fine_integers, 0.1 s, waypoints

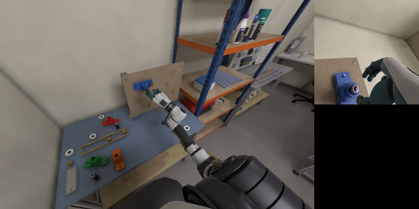R 561 -287 1146, 100 -1 2, 0 71 70, 40, tips 15 19 125, 24 74 125, 6 74 125, -10 40 66, -22 39 59. Base. Head -30 42. Camera 65 -46 1544, 64 -37 -67, -50 -87 0
56112,-28650,114619,6139,14595,6054,4017,1495,1898,12456,2417,7427,12534,605,7404,12535,-1021,4036,6571,-2157,3944,5939,0,0,0,-5212,7321

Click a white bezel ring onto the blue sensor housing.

54808,-28638,114635,6113,14628,6132,4113,1533,1860,12415,2414,7456,12528,600,7488,12537,-1024,4041,6591,-2102,3949,5949,-3,-2,-6,-5054,7324
